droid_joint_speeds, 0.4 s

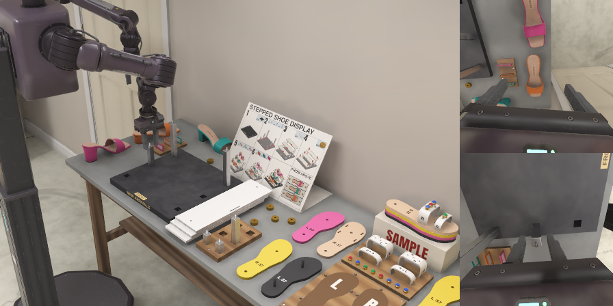R joints 70 10 -106 80 -67 -16 59, 418 -2 125, 0 0 -100, -99 -17 0, 40. L joints 105 48 -125 97 -65 7 137, 493 279 269, 0 0 -100, 0 100 0, 110. Torso joints 928. Base. Camera -384 -1735 1106, 50 73 -48, 83 -56 1

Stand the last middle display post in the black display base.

[0.11, 0.61, 0.02, 0.50, 0.00, -0.02, -0.14, 0.60, 0.00, 0.00, 0.00, 0.00, 0.00, 0.00, 0.00, 0.00, 0.000, 0.000, 0.000, 0.000]
